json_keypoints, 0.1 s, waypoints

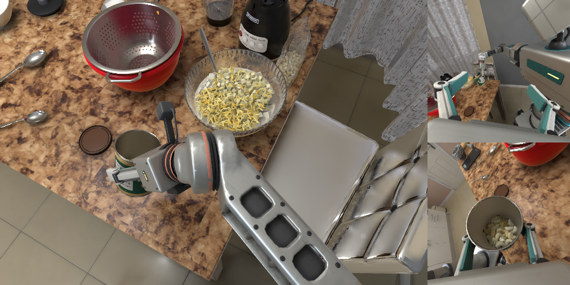R 464 -365 166, 39 58 -72, 48 -79 -38, 82. L 382 108 472, -30 -92 -24, -85 38 -37, 144. Camera 196 -508 738, 45 -4 -89, -16 -99 -4
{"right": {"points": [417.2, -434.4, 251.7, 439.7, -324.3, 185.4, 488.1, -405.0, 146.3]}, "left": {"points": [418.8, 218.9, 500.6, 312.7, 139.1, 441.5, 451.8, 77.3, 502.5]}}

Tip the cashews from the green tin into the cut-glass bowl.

{"right": {"points": [462.5, -472.9, 274.4, 500.6, -366.1, 213.6, 516.0, -441.1, 161.8]}, "left": {"points": [419.0, 219.0, 500.4, 312.9, 139.3, 441.3, 452.0, 77.5, 502.3]}}
